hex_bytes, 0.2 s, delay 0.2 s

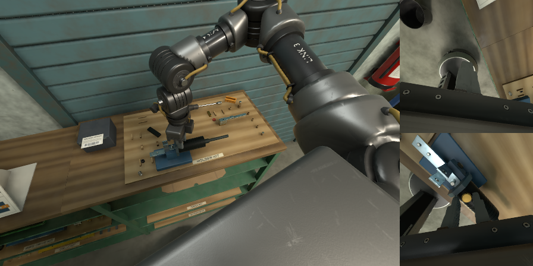R -66 485 341, 0 100 0, 22 0 98, 24. L -499 401 74, 0 100 0, 36 0 93, 0. Base. Head -30 52. Camera 593, 0 79 62, 100 0 0

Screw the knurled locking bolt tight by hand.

7FF8137FC7FE7FE358C78800800800800800800FEF800800800800800
